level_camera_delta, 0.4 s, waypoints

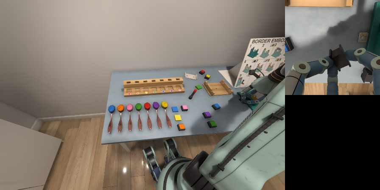R 561 428 292, 0 100 0, 91 0 -41, 14, tips 0 -6 146, 28 16 146, -6 4 147. Base. Camera 507, 0 80 60, 100 0 0

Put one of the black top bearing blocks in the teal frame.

R509410503500506500486t500506497i493496498m509494495 B500500500
